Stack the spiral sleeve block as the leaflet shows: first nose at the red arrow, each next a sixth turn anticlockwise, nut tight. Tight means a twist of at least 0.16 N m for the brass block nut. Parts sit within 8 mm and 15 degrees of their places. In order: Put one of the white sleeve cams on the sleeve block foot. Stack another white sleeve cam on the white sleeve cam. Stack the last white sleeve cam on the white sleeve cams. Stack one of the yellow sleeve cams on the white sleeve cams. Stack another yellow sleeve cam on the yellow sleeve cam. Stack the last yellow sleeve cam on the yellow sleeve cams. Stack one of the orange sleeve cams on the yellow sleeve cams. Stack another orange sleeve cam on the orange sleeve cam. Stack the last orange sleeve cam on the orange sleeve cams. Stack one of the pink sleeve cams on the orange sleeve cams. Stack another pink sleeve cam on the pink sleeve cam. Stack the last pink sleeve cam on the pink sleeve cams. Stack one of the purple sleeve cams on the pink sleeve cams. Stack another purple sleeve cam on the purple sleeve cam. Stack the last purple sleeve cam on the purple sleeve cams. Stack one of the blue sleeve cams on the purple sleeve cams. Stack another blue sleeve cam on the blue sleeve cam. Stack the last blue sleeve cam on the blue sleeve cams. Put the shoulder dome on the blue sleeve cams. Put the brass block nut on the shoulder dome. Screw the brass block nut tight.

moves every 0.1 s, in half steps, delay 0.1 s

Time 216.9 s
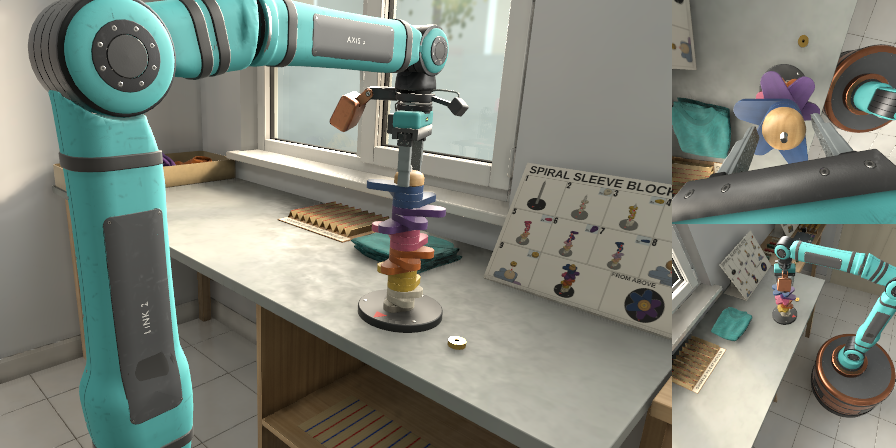C516 R537549492500600500462500408073

R513438484500496500500
R542438456500488500500
R566474426500478500500
R577526401500470500500
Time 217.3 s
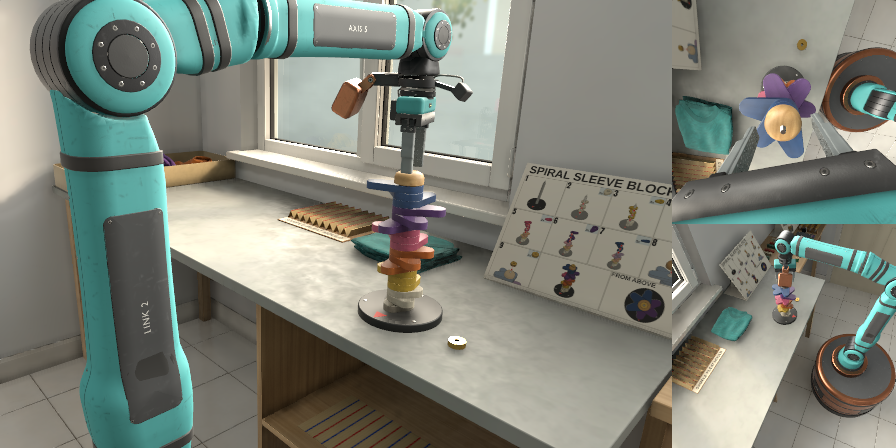C516 R539542490500600500464500407073

R571578393500466500479
R559614394500462500500
R545638407499460498500
R534654422499460498500
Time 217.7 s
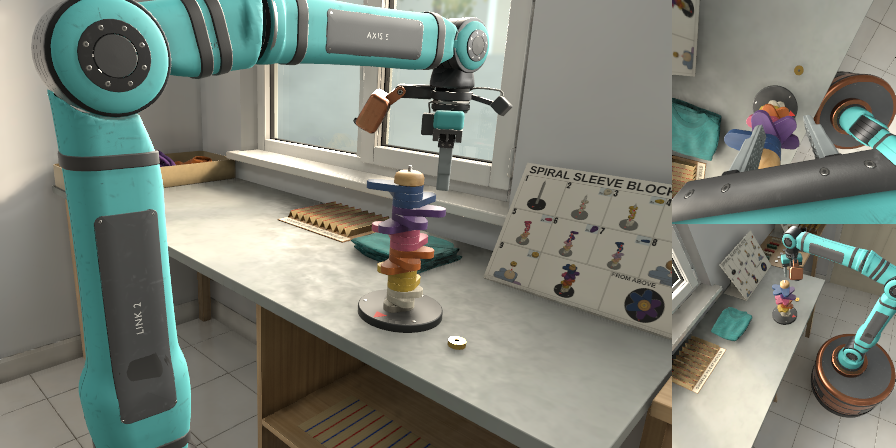C516 R550550474499600501481500402052

R526666439497460499500
R522672449497460499500
R518672460498462501500
R514664466500466500500
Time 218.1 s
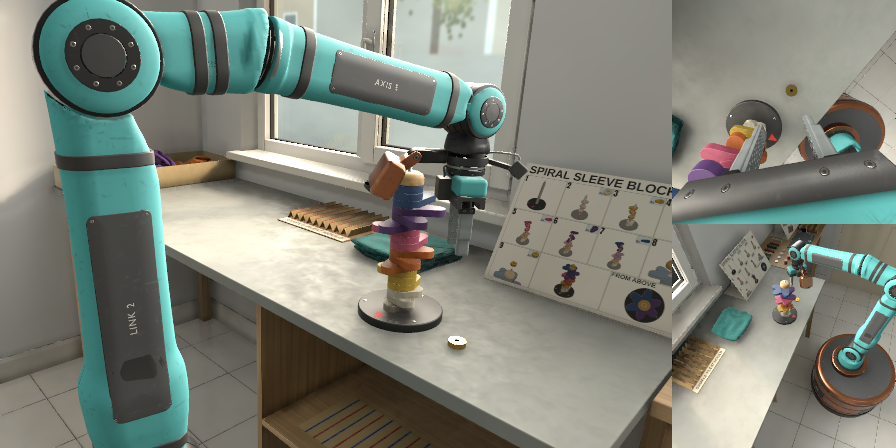C516 R556575463500600500503500400052

R509642475500474500500
R504612483
R501574491
R498538496
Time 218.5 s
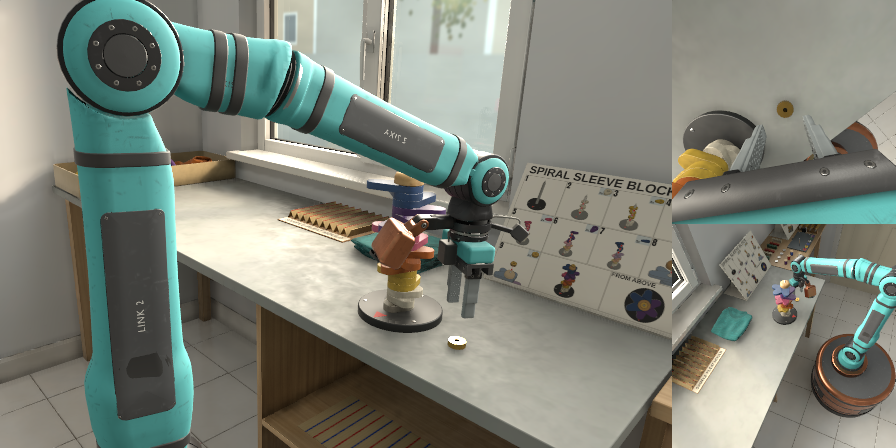C516 R558602459499600500520500402052

R499514498
hold
hold
hold
